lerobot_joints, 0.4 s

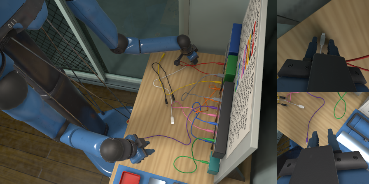R joints 9 -8 130 24 -104 -45, 428 -184 244, 34 34 -88, 72 -70 0, 28. L joints 22 9 74 -9 -65 28, 504 422 26, 23 25 -94, 74 -67 0, 31. Torso joints 801. Base. Camera 599 -380 1156, -27 41 -87, 95 28 -16
{"right_j1.pos": 9.4, "right_j2.pos": -7.8, "right_j3.pos": 130.2, "right_j4.pos": 23.9, "right_j5.pos": -103.6, "right_j6.pos": -45.5, "right_grip.pos": 29, "left_j1.pos": 22.0, "left_j2.pos": 8.7, "left_j3.pos": 74.2, "left_j4.pos": -9.4, "left_j5.pos": -65.3, "left_j6.pos": 28.2, "left_grip.pos": 33, "t1.pos": 801.2, "forward.pos": 0.0, "left.pos": 0.0, "turn_left.pos": 0.0}

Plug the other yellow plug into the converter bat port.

{"right_j1.pos": 9.4, "right_j2.pos": -7.8, "right_j3.pos": 130.2, "right_j4.pos": 23.9, "right_j5.pos": -103.6, "right_j6.pos": -45.5, "right_grip.pos": 29, "left_j1.pos": 22.1, "left_j2.pos": 9.0, "left_j3.pos": 72.2, "left_j4.pos": -9.5, "left_j5.pos": -63.6, "left_j6.pos": 28.4, "left_grip.pos": 0, "t1.pos": 801.2, "forward.pos": 0.1, "left.pos": 0.0, "turn_left.pos": 0.0}
